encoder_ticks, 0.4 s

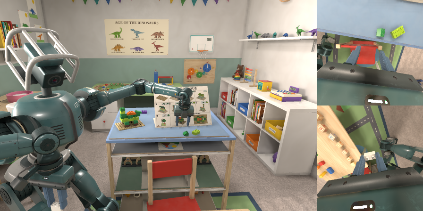R joints 133 64 -123 132 -73 84 -41, 327 -248 131, 1 -1 -100, -97 -22 0, 30. L joints 111 57 -115 70 -90 97 -58, 498 498 121, -12 24 -96, 92 39 -2, 54. Torso joints 257. Base. Camera 780 -548 584, -37 88 -31, 92 39 0
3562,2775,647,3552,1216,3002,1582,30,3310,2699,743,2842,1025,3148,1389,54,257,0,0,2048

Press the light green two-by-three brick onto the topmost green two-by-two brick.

3561,2775,647,3552,1215,3001,1583,0,3224,2691,733,2662,953,2914,837,54,259,0,0,2048
